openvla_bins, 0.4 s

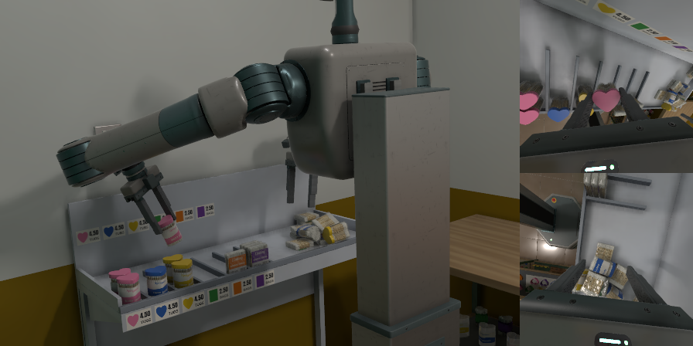R 137 97 2023, -5 100 7, -59 -8 80, 98. L -282 150 1791, 41 85 32, 45 -50 74, 60. Base. Camera 630, -5 -98 -19

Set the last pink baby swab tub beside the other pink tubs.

141 134 133 132 165 124 195 59 141 80 120 164 185 116 128 128 128
